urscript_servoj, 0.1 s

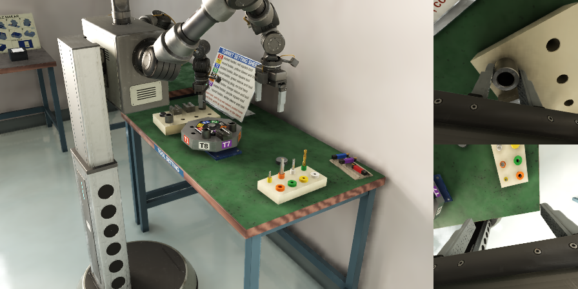R joints -18 137 10 128 -50 25 150, 384 -424 352, 0 0 -100, 0 -100 0, 110. L joints 88 34 -118 84 -60 1 -86, 554 314 71, 0 0 -100, -73 -69 0, 39. Torso joints 813. Base. Camera -513 -1501 889, 48 75 -45, 84 -54 0
servoj([-0.3209, 2.3884, 0.1745, 2.2391, -0.8709, 0.4341, 2.6119]) # right
rq_move(0) # right
servoj([1.5325, 0.5912, -2.0666, 1.4613, -1.0499, 0.0231, -1.5012]) # left
rq_move(165) # left
set_torso([0.813])
set_base([0.000, 0.000, 0.0000])

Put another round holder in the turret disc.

servoj([1.5395, 0.5934, -2.0647, 1.4665, -1.0559, 0.0269, -1.4992]) # left
rq_move(252) # left
set_base([0.000, 0.000, 0.0005])
